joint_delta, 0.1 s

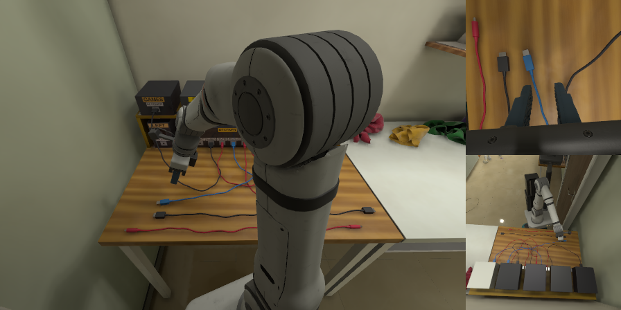R joints -9 5 122 27 46 -79, 475 138 889, 13 35 -93, 94 -34 1, 28. Torso joints 319. Base. Head -21 41. Camera 2 120 1359, 70 -27 -66, -36 -93 0

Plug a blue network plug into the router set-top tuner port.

R461535511527471438500
